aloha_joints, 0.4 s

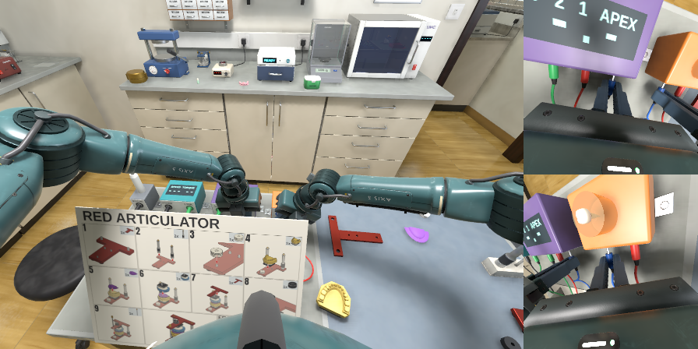R joints 73 33 -100 90 -103 43 66, 501 -55 45, 20 41 -89, -6 -90 -43, 11. L joints 90 15 -123 80 -87 48 60, 511 46 45, 12 -13 -98, -9 -99 12, 10. Torso joints 503. Base. Head 0 42. Camera 113 0 578, 74 0 -67, 0 -100 0
[1.573, 0.261, -2.144, 1.397, -1.515, 0.836, 1.055, 0.10, 1.268, 0.568, -1.752, 1.571, -1.805, 0.758, 1.154, 0.10, 0.503, 0.000, 0.000, 0.000, 0.000, 0.734]

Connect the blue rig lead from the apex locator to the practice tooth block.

[1.554, 0.245, -2.127, 1.330, -1.487, 0.850, 0.998, 0.00, 1.264, 0.548, -1.739, 1.514, -1.764, 0.761, 1.098, 0.00, 0.503, 0.000, 0.000, 0.000, 0.000, 0.734]
